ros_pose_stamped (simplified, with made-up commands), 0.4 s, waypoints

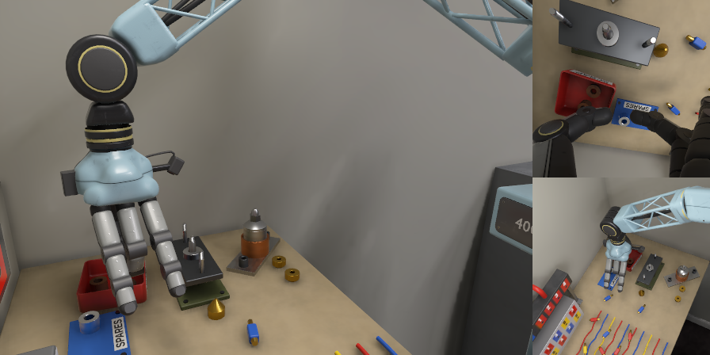R 735 -210 82, -1 3 -100, -34 94 3, 26, tips 0 -26 158, 30 125 157, 0 24 160, -30 124 157. Camera 666 325 368, -25 -92 -29, -97 26 0
pose: {position: {x: 0.7347, y: -0.2101, z: 0.0824}, orientation: {x: 0.172, y: -0.985, z: -0.016, w: 0.003}}
gripper: {position: 0.0262}
thumb: {thumb_x: 0.0000, thumb_y: -0.0258, thumb_z: 0.1579}
index: {index_x: 0.0303, index_y: 0.1248, index_z: 0.1568}
middle: {middle_x: 0.0000, middle_y: 0.0237, middle_z: 0.1599}
ring: {ring_x: -0.0303, ring_y: 0.1242, ring_z: 0.1575}

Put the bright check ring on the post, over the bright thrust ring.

pose: {position: {x: 0.7712, y: -0.1881, z: 0.0663}, orientation: {x: 0.466, y: -0.885, z: -0.013, w: 0.005}}
gripper: {position: 0.0268}
thumb: {thumb_x: 0.0000, thumb_y: -0.0260, thumb_z: 0.1579}
index: {index_x: 0.0303, index_y: 0.1244, index_z: 0.1568}
middle: {middle_x: 0.0000, middle_y: 0.0241, middle_z: 0.1601}
ring: {ring_x: -0.0303, ring_y: 0.1253, ring_z: 0.1563}
